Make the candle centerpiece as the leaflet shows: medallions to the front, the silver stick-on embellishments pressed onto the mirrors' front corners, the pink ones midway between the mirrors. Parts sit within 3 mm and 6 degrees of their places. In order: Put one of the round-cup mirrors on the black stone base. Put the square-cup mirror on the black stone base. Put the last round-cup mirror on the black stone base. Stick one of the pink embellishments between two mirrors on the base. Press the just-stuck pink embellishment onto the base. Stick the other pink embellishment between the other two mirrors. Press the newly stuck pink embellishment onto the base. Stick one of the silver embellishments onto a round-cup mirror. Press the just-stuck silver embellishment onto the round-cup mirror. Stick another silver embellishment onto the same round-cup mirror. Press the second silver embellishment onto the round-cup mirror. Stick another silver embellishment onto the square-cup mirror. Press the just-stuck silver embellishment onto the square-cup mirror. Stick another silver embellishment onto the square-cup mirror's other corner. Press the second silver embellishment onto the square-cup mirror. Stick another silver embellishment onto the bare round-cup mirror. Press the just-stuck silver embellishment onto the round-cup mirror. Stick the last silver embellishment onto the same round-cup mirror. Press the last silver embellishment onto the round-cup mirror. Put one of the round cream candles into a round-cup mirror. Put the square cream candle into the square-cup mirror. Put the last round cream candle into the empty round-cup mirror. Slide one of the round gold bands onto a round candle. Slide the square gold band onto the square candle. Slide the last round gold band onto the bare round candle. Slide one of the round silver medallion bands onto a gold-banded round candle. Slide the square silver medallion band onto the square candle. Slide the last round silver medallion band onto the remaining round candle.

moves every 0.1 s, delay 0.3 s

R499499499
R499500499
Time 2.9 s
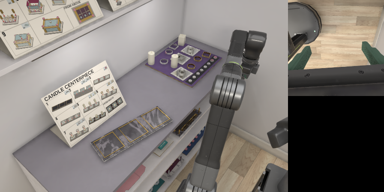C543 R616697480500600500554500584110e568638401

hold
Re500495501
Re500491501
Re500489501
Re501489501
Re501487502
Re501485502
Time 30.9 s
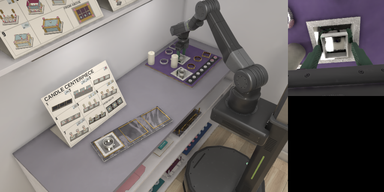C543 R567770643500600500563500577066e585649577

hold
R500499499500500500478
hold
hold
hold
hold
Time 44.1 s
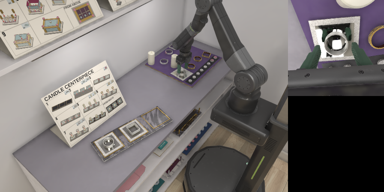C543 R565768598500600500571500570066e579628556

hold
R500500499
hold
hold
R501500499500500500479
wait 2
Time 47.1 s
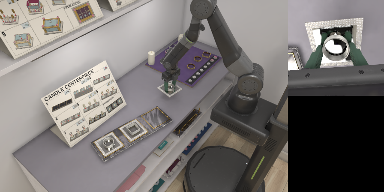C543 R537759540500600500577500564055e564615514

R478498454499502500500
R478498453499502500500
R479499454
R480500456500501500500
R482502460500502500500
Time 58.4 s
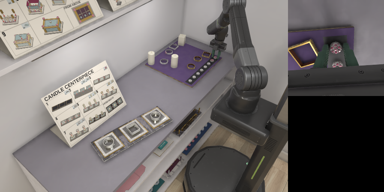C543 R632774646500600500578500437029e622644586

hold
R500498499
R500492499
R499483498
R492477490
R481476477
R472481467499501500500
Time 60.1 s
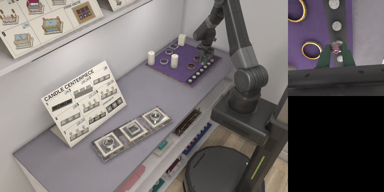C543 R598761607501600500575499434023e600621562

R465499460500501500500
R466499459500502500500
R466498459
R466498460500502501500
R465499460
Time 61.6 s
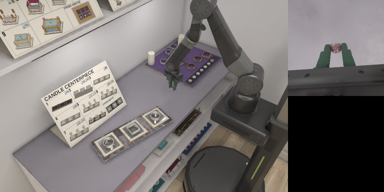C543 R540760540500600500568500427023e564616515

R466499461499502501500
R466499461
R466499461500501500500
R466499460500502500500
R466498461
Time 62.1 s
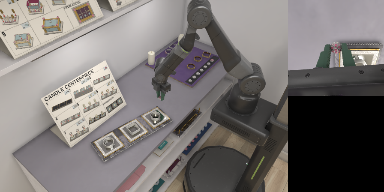C543 R520760518500600500566500424023e557619498

R467498461499501501500
R467498461499502501500
R466499461
R466499461500501500500
R467499461500501500500
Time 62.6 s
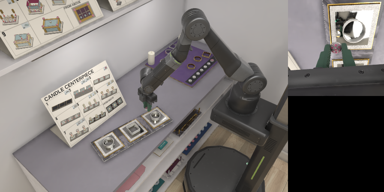C543 R501760496500600500563500422023e552624484

R467498461500502501500
R466499461
R467500462499501500500
R469502464499501500500
R475504471500501501500
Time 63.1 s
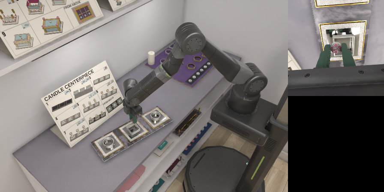C543 R484759476500600501561500421023e547632474

R485508481
R493508491
hold
R501500500
R501499500
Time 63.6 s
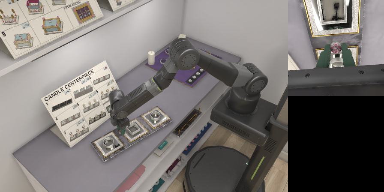C543 R470763460500600501560500420023e541645465

hold
R501503500
R502509500
R502514500
R501515500
R501512501
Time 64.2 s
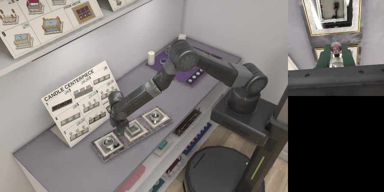C543 R470764460500600500560500420023e541645464

R501508501
R501505500
R501503500
R501501500
hold
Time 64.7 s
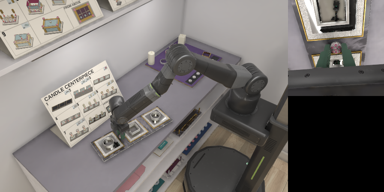C543 R470771460500600500560500420023e538650464

hold
R501500500500500500510
R501500500500500500508
hold
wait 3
R502495500
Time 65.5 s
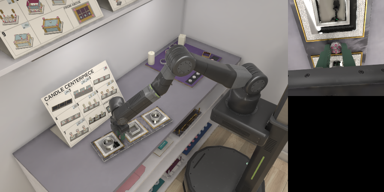C543 R470772460500600500560500420031e538651464

R502489500
R498488505
R492493512
R491499513
R496502506
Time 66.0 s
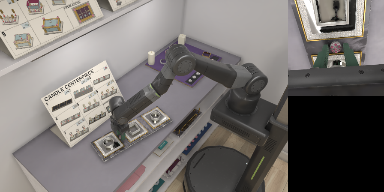C543 R470771460500600500560500420031e539649464

R500503501
R502504500
R501503500
R501503500
hold
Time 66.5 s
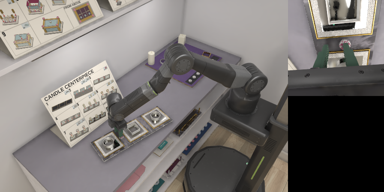C543 R467770464500600500560500420031e537651466

hold
R501499500
R502494501
R504485503
R508477507
R517475518
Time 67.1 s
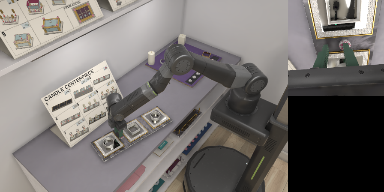C543 R467770464501600500560500420031e537651466

R528479530500499500500
R535485536500498500500
R537492539
R538497539500499500500
R538499540500498500500
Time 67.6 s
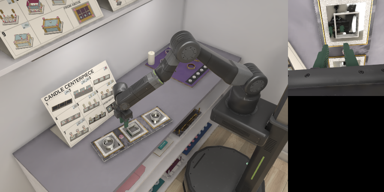C543 R476759474500600500561500421031e543639471

R538500540
R538500540500498499500
R539500540
R539500540500499500500
R538500540501498500500
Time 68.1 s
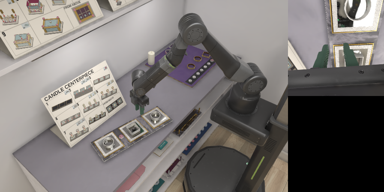C543 R498759498500600500564500423031e551625486

R538500540501498500500
R538500540500498500500
R538500540
R538500540501498500500
R539500540
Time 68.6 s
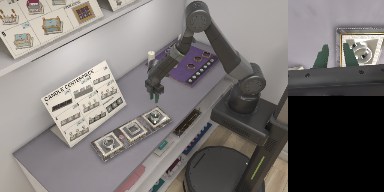C543 R519759521500600500566500425031e558619500

R539500540500498499500
R538500540500498499500
R537500540
R538500540501498500500
R538500540
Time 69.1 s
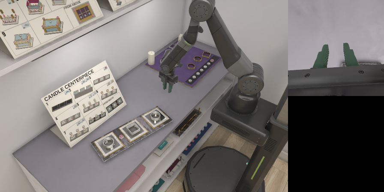C543 R539759543500600500569500427031e565616517

R538500539500498500500
R538500539500498500500
R538500540501498499500
R538500540501498499500
R537501540
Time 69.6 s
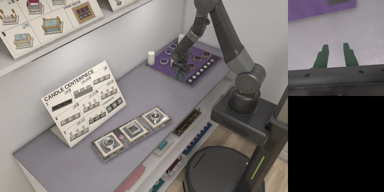C543 R560760566500600499571500430031e575615535

R537501540501498500500
R538500539
R538500539500498499500
R537500540500498499500
R537500540
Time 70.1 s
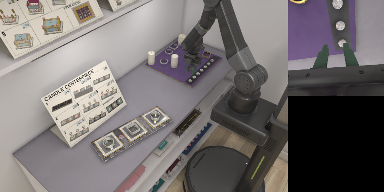C543 R581760588500600500574500432031e588617551

R537500539501499500500
R537500539501498500500
R537501539
R537501539500499499500
R537501538500498499500
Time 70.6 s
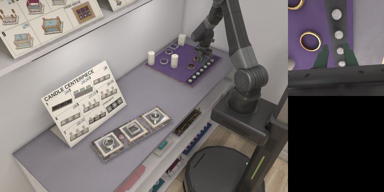C543 R601761611500600500576500435031e603622564

R536501537
R533503534501499500500
R523508524
R513510513
R505506505
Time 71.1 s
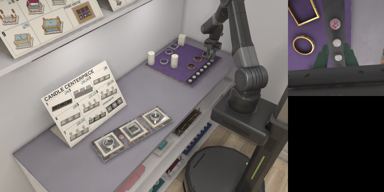C543 R621762633500600500578500437031e615631576

hold
R500499499
hold
R500500499
R500506499
R500511499
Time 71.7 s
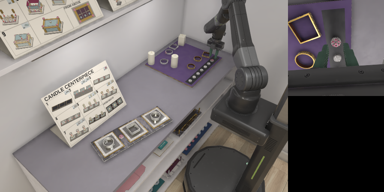C543 R624765637500600500578500437031e617634579

R500513498
R500513498
R500511499
R500507499
hold
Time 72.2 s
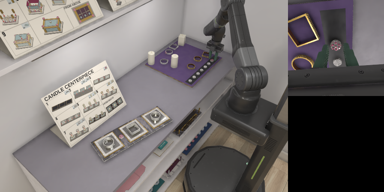C543 R624771636500600500578500437031e617637581

hold
hold
R500499499500499500482
hold
hold
hold
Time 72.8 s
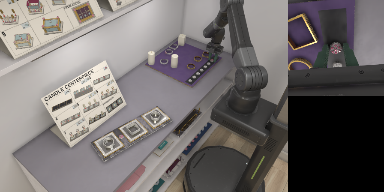C543 R624773636500600500578500437031e617640582

hold
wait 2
R500498499
R500493498
R499483497
R493477490500501500500
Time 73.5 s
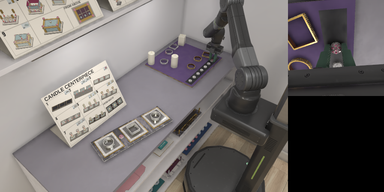C543 R624773637500600500578500438023e617640582

R483477478
R474481468500501500500
R469487462500502500500
R468493459
R468497458500501500500
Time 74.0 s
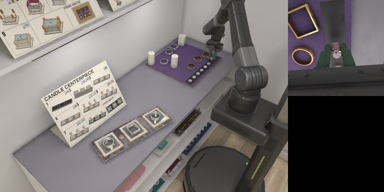C543 R619764630500600500578500437023e613629574

R468498459500502500500
R467498459500502501500
R467498459500502501500
R468498458499502500500
R468499458499502500500
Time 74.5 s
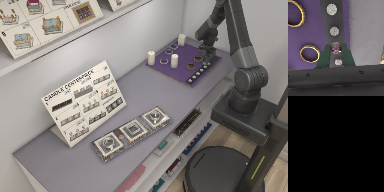C543 R601761608501600501575500434023e601621562

R467499459500502501500
R467498459500502501500
R468498459500502500500
R468499459500502500500
R468499459499502501500
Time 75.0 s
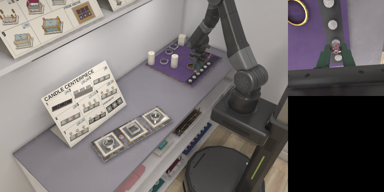C543 R583761585500600500573500431023e587616548

R468498459499502501500
R468498459500502500500
R467499459500502500500
R467499459499502501500
R468499460499502501500
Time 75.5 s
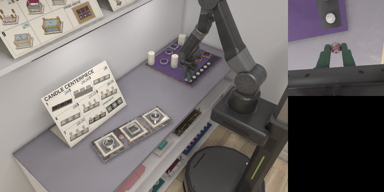C543 R565760563501600500570500428023e575614532

R468498460500502501500
R468498459500502500500
R468499460499502500500
R468499460499502501500
R468499460500502501500
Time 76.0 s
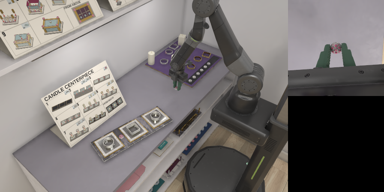C543 R547760540500600501567500426023e566614513

R468498460500502500500
R468498460499502500500
R468499460499502501500
R468499460499502501500
R468499460
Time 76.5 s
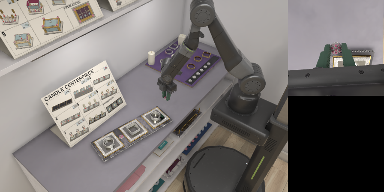C543 R530760520501600501564500423023e561616500

R468499460500501500500
R469500461500502500500
R471501463
R477505471499501501500
R486509482
